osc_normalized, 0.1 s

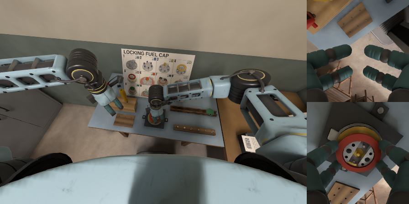R 363 -11 47, 0 0 -100, -93 -37 0, 57, tips 19 -35 131, 19 38 131, -19 37 131, -19 -36 131. L 334 180 225, 0 0 -100, -71 -71 0, 15, tips 19 16 109, 19 -16 109, -19 -15 109, -19 16 109. Base. Head 0 60. Camera 120 1 635, 50 0 -87, 0 -100 0

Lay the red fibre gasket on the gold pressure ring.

[0.000, 0.002, -0.014, 0.000, 0.000, 0.000, 0.23, 0.000, 0.000, 0.000, 0.000, 0.000, 0.000, 0.000, 0.000, 0.000, 0.000, 0.000, 0.000, 0.000, 0.000, 0.000, 0.000, 0.000, 0.000, 0.73, 0.000, 0.000, 0.000, 0.000, 0.000, 0.000, 0.000, 0.000, 0.000, 0.000, 0.000, 0.000, 0.000, 0.000, 0.000, 0.000, 0.000]
